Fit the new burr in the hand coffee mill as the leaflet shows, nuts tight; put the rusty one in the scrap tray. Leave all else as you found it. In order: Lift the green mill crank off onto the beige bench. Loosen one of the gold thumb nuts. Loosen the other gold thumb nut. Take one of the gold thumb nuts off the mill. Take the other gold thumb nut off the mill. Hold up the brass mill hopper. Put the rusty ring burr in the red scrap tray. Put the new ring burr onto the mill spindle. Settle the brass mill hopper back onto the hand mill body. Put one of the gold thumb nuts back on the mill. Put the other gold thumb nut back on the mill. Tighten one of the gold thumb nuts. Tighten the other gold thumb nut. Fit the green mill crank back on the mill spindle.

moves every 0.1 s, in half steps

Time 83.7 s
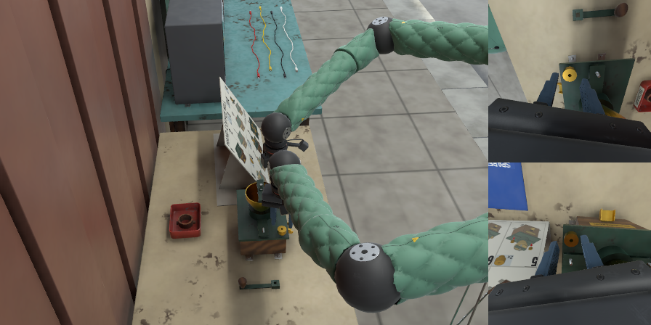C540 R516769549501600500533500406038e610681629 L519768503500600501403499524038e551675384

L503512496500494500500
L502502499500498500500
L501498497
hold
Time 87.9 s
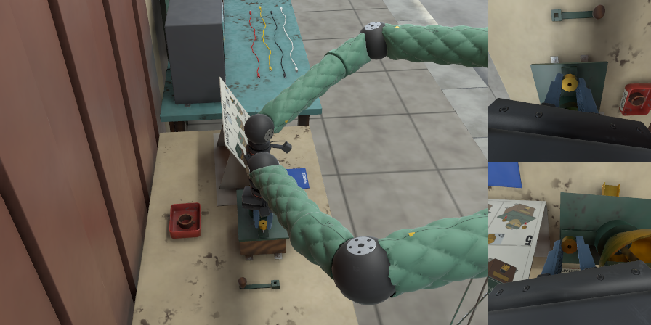C540 R503769547499600500533500406024e602682622 L505769503500600500403500522024e550676389

R501506497 L501506497
R504504498 L503506496
R504504498 L503504496
R501506497 L502504499
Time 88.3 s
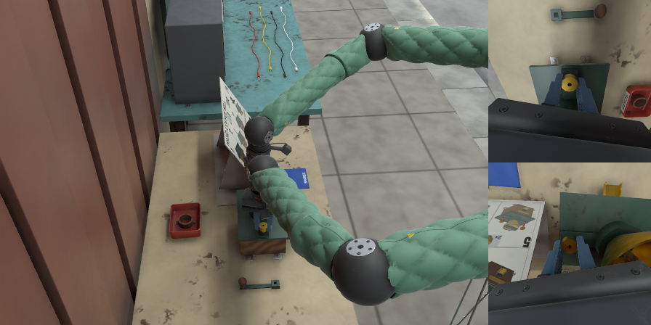C540 R503771547499600500533500406024e602683621 L505771503500600500402500522024e551677389

R501504497 L502504499498500501500
hold
hold
hold
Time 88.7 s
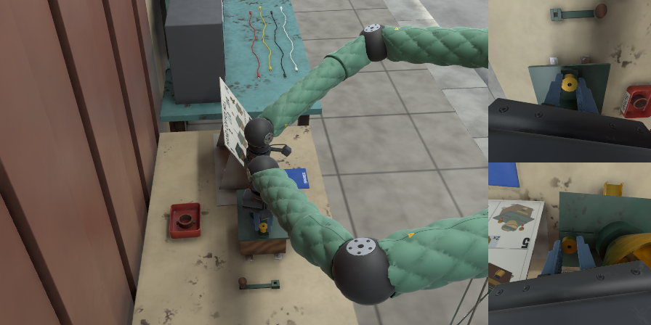C540 R503772547499600500533500406024e602684621 L505771503500600500402500522024e551678390

R502498499500546500500 L501498497500546500500
R502496499500594500500e491514487 L501496497500594500500
R502496499500614500500 L502496499498614501500
R502496499500614500500 L501496497498616501500
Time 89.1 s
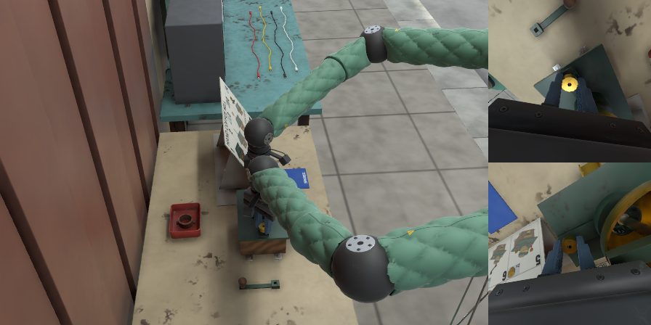C540 R503772547499600500470500405024e603685621 L505771503499600500435500576024e550676390

R504496498500614500500 L504496498500614500500
R504496498500614500500 L503496496498612501500e496494522
R503496496498614501500 L503496496498614501500
R501496497498614501500 L503496496498616501500
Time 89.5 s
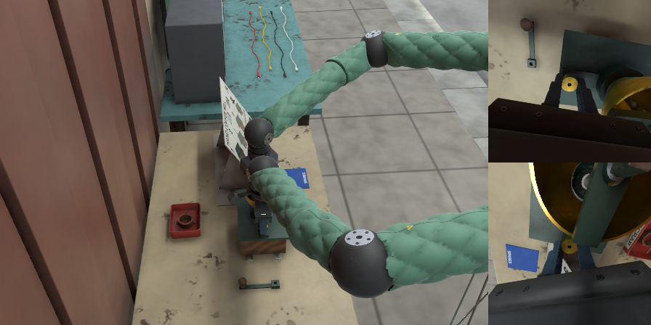C540 R503772547500600501409500459024e604689621 L505771503499600500514500599024e550673391

R501496497498614501500 L503496496498614501500
R501496497498612501500 L503496496498612501500
R501496497498614501500 L503496496498616501500
R501496497499612503500 L503496496498614501500e497496521
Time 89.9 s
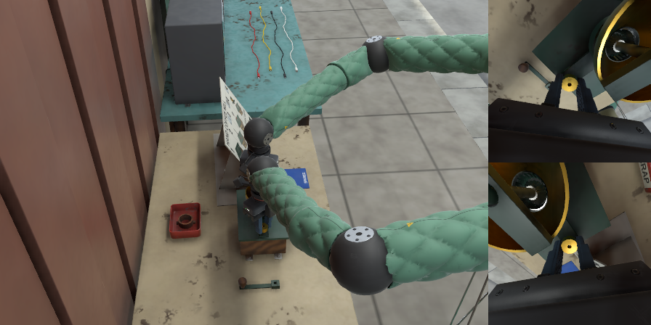C540 R503772547500600500408500539024e605693620 L505771503500600501583500557024e549672391

R501496497499612503500 L503496496498612501500
R501496497499616503500e495522485 L503496496498614501500
R501496497499614503500 L503496496498612501500
R501496497499612503500 L503496496498612501500
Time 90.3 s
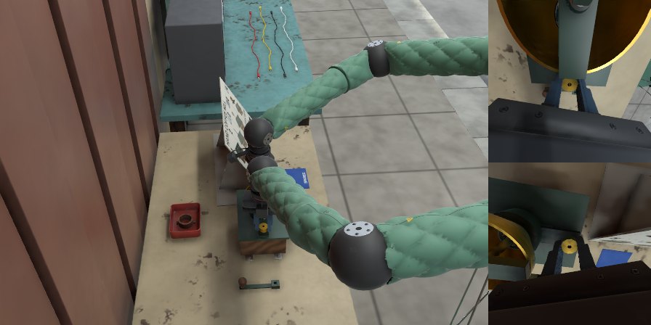C540 R503772547500600500468500595024e606697619 L505772503500600501597500477024e549670392

R499496498499614503500 L501496497498614501500
R499496498501616502500 L501496497499616503500
R499496498501612502500 L501496497499614503500
R499496498499612503500 L500496496498612501500e499502521
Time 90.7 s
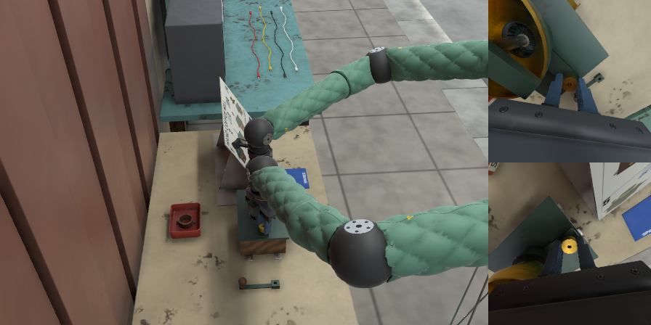C540 R503772547500600500549500587024e608702618 L505772503500600500548500412024e549669393

R500496500501616502500 L501496497498614501500
R500496500501616502500 L501496497499614503500
R500496500501612502500 L501496497498614501500
R500496500501612502500 L501496497498614501500
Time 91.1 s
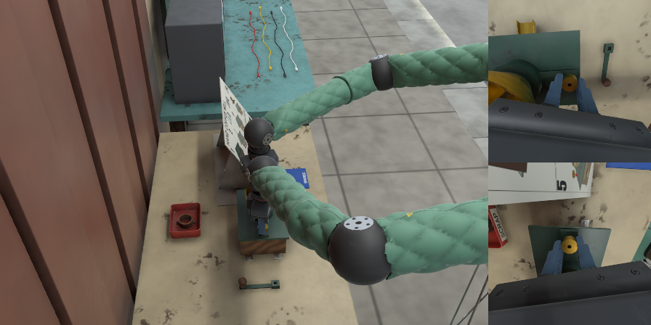C540 R503772547500600500598500521024e610708616 L505772503500600500466500406024e549668393

R500496500501604502500 L501496497498612501500e498500519
R502496499500592500500 L501496497498604501500
R502496499500558500500 L501496497498568501500
R502496499501520502512 L501498497501524502512
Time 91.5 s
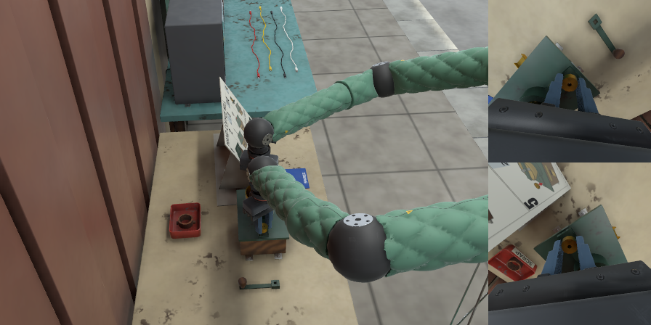C540 R503772547500600500595500468024e611713614 L505772503500600500418500442024e548666394

Re490498489
R502496499500500500500 L501498497498500501500
hold
R503500496500492500500 L504496498500492500500
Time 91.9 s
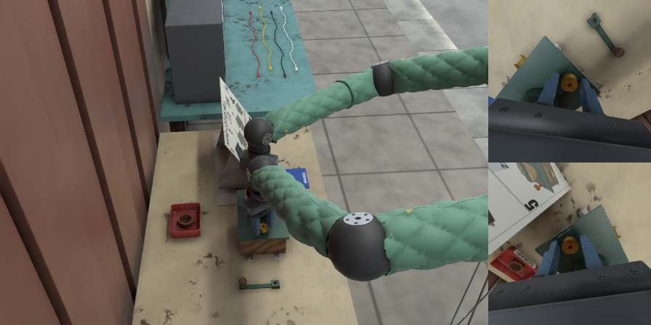C540 R503772547500600500595500468036e611713614 L505772503500600500418500442036e548666394

R503498496501452502500 L504494498501452502500
R503496496501410502500 L501496497501412502500
R502494499500392500500 L501498497500392500500
R502494499502386499500 L503498496502386499500
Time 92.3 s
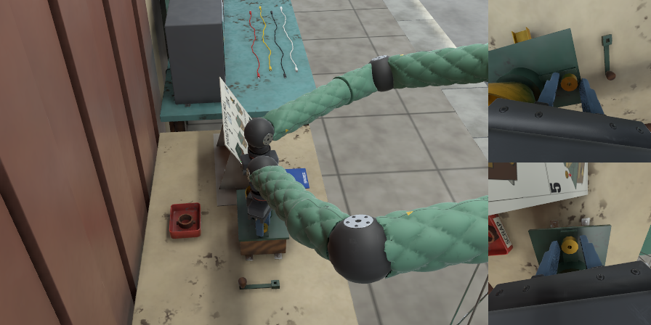C540 R503772547500600500595500531036e610709616 L505772503500600500469500405036e548667394

R502496499502386499500 L504496498501384502500
R501496497500388500500 L503496496501388502500e499512516
R501496497500386500500 L502496499500386500500
R502496499500388500500 L502496499502388499500
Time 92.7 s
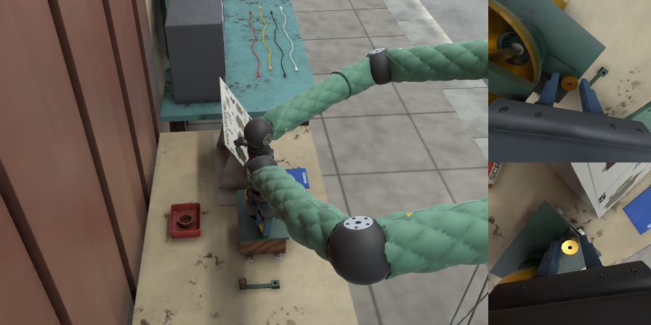C540 R503772547500600500540500592036e608703618 L505772503500600500551500414036e548668393

R504496498500388500500 L504498498501388502500
R503496496500388500500 L503498496501388502500
R503496496500386500500 L504496498501386502500
R502496499500388500500 L501496497502388499500e502516513
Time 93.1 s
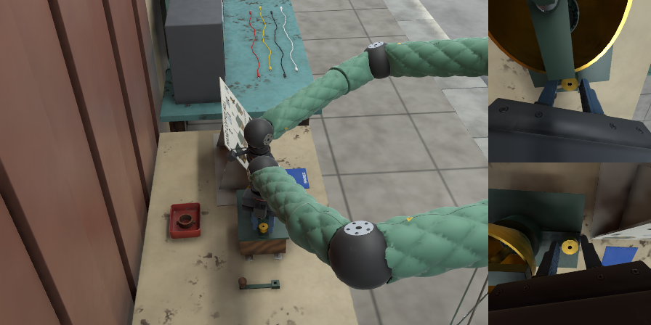C540 R503772547500600500460500592036e607698619 L505772503499600500598500479036e549670392

R502496499500388500500 L502498499502390499500
R502496499501384502500 L502496499501384502500
R502496499501388502500 L504498498501386502500
R503496496500386500500 L504496498501386502500
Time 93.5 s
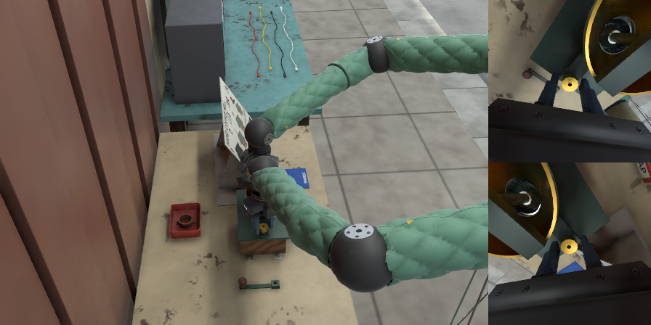C540 R503772547499600500405499531036e606694620 L505772503499600500581500559036e549671392

R503494496502386499500 L504496498500386500500
R501496497502386499500 L501496497500386500500e503520514
R502496499500388500500 L501498497500388500500
R501496497500388500500 L502498499501388502500
